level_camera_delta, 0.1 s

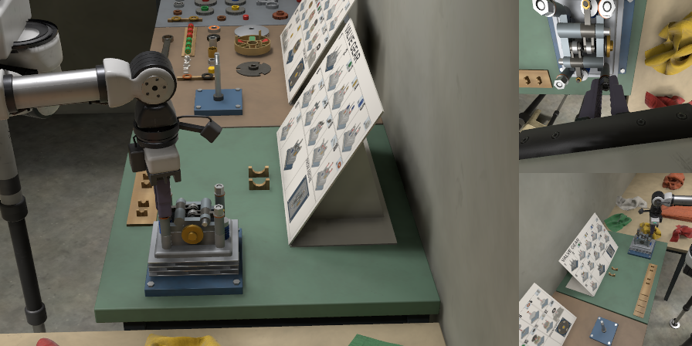R -162 747 1153, 0 100 0, 27 0 -96, 13. Base. Camera 890, -1 51 86, 100 1 0

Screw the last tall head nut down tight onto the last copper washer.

R499501500500558501487
